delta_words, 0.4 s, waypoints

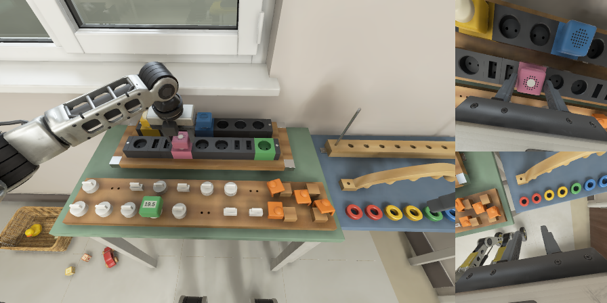R 398 333 141, 1 98 17, 100 0 -3, 40. L -138 428 392, 0 98 17, 100 0 -3, 56. Base. Head 2 52. Camera 540, 0 78 62, 100 0 0

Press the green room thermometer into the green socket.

R right 0 L left 4 up 28 near 12 cw 5 B500500500
